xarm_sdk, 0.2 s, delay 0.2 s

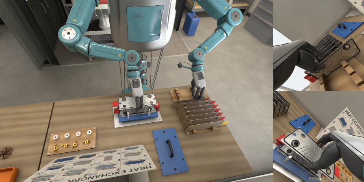R 484 -97 131, 1 -2 -100, 100 1 1, 71, tips 16 4 125, 24 90 125, 6 90 125. L 477 236 97, 27 0 -96, -96 -1 -27, 13, tips 15 -33 125, 24 -61 125, 7 -61 125. Base. Camera 885 -176 733, -61 11 -79, 16 99 2
right.set_servo_cartesian([484.2, -96.7, 130.6, 179.5, 1.4, 90.4])
right.set_gripper_position(626)
right.move_thumb(15.5, 3.9, 124.5)
right.move_index(23.9, 89.6, 125.3)
right.move_middle(6.4, 89.8, 125.0)
left.set_servo_cartesian([476.8, 235.7, 97.1, -164.6, 0.0, -89.7])
left.set_gripper_position(118)
left.move_thumb(15.4, -32.8, 124.6)
left.move_index(24.0, -61.2, 125.4)
left.move_middle(6.5, -61.3, 125.3)
base.move(0.0, 0.0, 0.0)

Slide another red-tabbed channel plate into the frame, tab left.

right.set_servo_cartesian([484.0, -97.1, 102.0, 179.6, 1.7, 90.6])
right.set_gripper_position(495)
right.move_thumb(16.3, 22.8, 123.7)
right.move_index(22.6, 80.3, 125.7)
right.move_middle(6.2, 80.4, 124.2)
left.set_servo_cartesian([474.3, 236.0, 78.0, -169.6, -0.2, -89.4])
left.set_gripper_position(72)
left.move_thumb(15.4, -38.8, 124.6)
base.move(0.0, -0.2, 0.0)
